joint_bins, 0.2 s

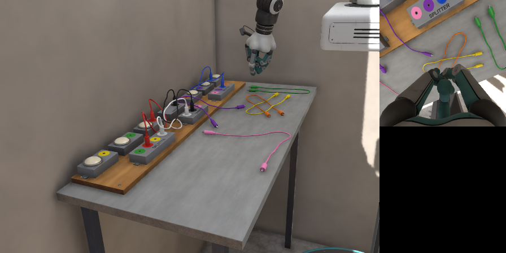R joints 31 33 132 -92 0 -128, 429 -221 141, 22 -13 -97, -97 -16 -19, 24, tips 0 23 109, -6 5 128, 8 12 146, 16 -18 82, -14 -4 147. Torso joints 884. Base. Camera 79 1074 473, 41 -83 -38, -91 -42 -5

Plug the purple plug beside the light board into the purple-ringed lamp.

116 131 125 145 141 138 42 128 128 128 128 128 128 128 128 128 128 128 128 128 128 128 128 128 128 128
